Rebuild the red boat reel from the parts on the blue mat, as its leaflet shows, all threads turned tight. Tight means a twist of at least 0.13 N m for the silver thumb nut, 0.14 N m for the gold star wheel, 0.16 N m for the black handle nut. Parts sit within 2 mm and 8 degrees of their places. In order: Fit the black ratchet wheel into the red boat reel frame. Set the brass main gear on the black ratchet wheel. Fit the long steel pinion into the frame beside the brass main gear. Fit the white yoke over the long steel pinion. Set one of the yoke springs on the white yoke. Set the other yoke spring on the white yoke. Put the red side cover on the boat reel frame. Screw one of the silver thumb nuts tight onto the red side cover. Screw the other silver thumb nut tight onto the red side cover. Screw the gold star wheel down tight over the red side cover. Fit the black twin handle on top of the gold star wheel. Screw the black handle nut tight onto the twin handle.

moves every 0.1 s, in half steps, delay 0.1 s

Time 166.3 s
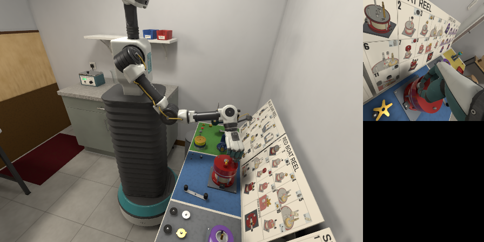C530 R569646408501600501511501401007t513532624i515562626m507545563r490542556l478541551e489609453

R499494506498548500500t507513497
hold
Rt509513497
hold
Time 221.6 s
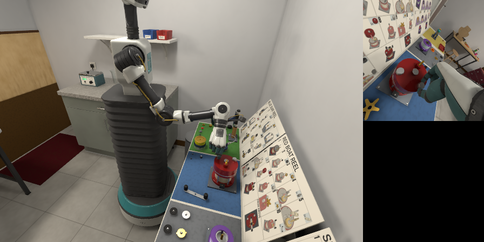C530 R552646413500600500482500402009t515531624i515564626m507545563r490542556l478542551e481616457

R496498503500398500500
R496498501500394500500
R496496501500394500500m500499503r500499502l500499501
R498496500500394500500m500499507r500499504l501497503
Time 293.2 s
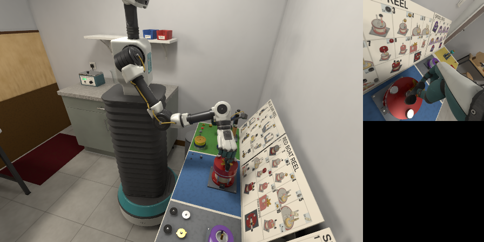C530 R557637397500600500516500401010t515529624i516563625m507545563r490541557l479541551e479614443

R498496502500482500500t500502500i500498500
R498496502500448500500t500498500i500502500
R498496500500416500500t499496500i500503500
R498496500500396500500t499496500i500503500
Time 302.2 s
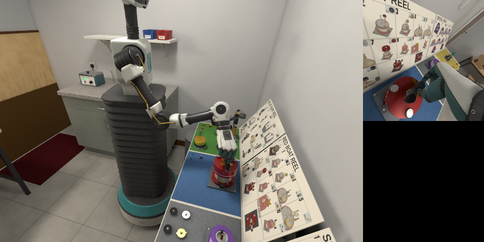C530 R557637397500600500517500402008t514530625i515564625m506543565r491541557l479541552e478615442

hold
R500494502500494500500t504516495i502486496m500501499r500501499
R500494502500482500500t502507499i501494499
R500496502500450500500t500499500i500501500m500500501r500499500
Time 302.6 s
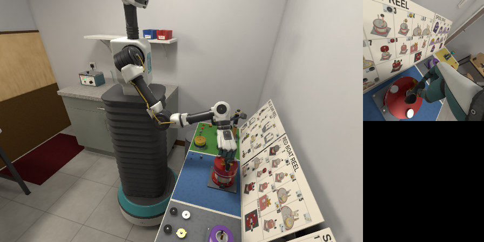C530 R557637397500600500518500402009t514530624i515564625m506545563r490542556l478542551e479614443

R500496500500416502500t499497500i500503500m500499501r500499501
R498496500498396502500t499496500i500504500
R498496500498392500500
R498496502500392500500i500501500
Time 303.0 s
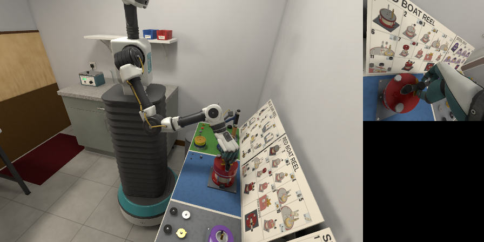C530 R557637396500600499576500434015t513526625i515569626m506544564r490541557l478542551e465617430

R499496504502392500500t501498500m500499505r500500502l501498503
R499496504502390500500m500499507r500499506
R498496502502392500500t501499500m500499507l500498505
R500496500500394500500m500499504r500500503l500499504
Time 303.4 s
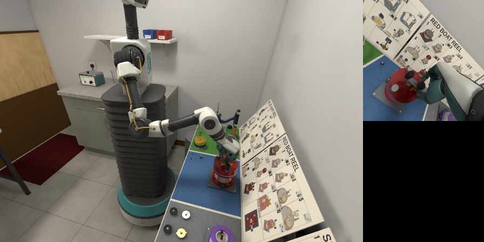C530 R557637397500600499600500495016t514524625i515569625m506543569r490540561l479540554e458611416

R500494502500396500500m500500502r500500502l500500504
R500494502502398500500m500500502r500500502l500500502
R500494502502400500500l500500502
R501494504502428500500m500501502r500500502
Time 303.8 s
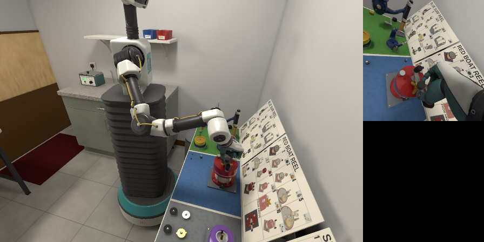C530 R557637396500600499578501562016t514524625i515569625m507542572r490540564l478539558e464602407

R499496504502466500500r500500502l501500501
R496496503
hold
hold
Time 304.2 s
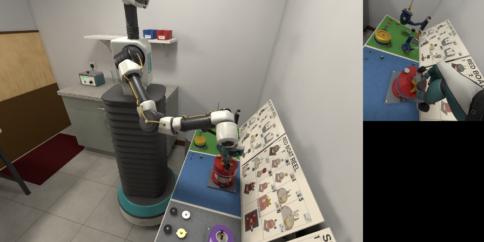C530 R557637397500600500562500579017t514524625i515569625m507543574r490540566l479539559e473598409

hold
R500498502t501505500i500496500
Rt501507500i500495500
R498498502498506500500i500495500
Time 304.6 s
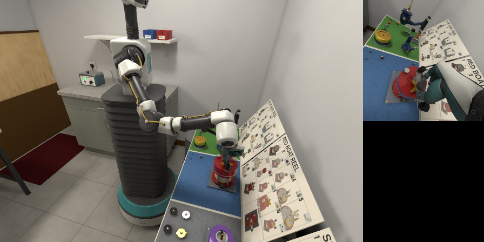C530 R557637397500600500562500578014t515526625i515567626m507543574r490540566l479539560e473598409

R498496502498516500500i500494500
R496498503498548500500t501507498i501494498
R496498501500580500500t501513496i502488496m500500497r500500497l500500498
R496498503500600498500t502519494i503483494
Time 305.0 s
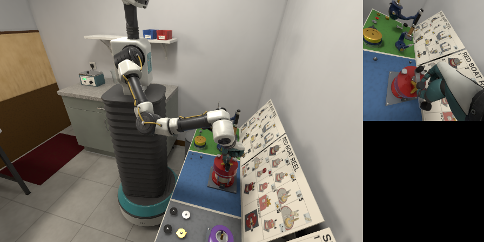C530 R557637397499600499578501563010t514529625i515565626m507543574r490540566l479539559e469600408

R496496503500602498500t503517494m500500497r500500497l501500497
R499496504500604498500i503482494m500500497r500500497l501501497
R499496504500606498500t504516495m500500497r500500497
R499494504500608498500m500500497r500500497l500500498
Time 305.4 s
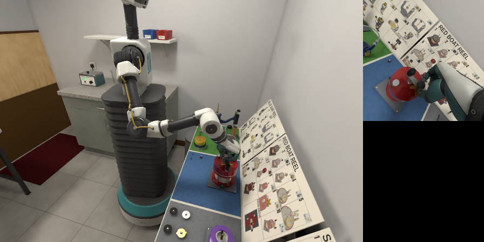C530 R557637396500600500600500496008t513531624i516564625m507543570r490540562l479540556e458608412

R499496504498610500500t505517495m500500497r500500497l500500498
R501496504498608500500
R501494504498608500500m500500497r500501497l500501498
R501494504498608500500
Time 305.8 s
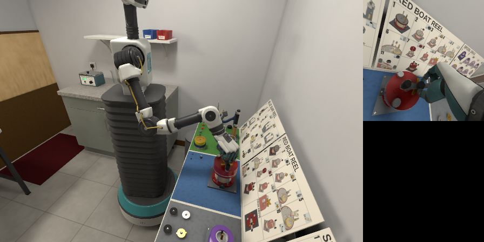C530 R557637396500600500570500429008t514530624i516564625m507543566r490540559l479540554e464617430

R501494504498606500500
R503494504498574500500t505518495m500501498r499501499l500501498
R503494504498534500500
hold
